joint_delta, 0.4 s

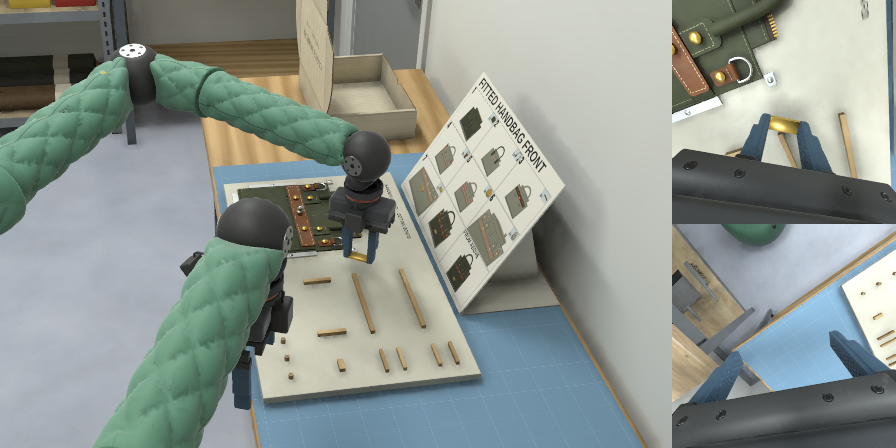R joints 109 23 -85 106 -69 97 -95, 637 74 247, 0 0 -100, 0 100 0, 110. L joints 119 77 -119 102 96 -88 -78, 697 600 51, 1 0 -100, 98 -20 1, 35. Torso joints 487. Base. Camera 865 -775 1101, -13 80 -58, 98 18 4

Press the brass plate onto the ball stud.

R500499500500500500500500 L551579502550484438274490 B500500500
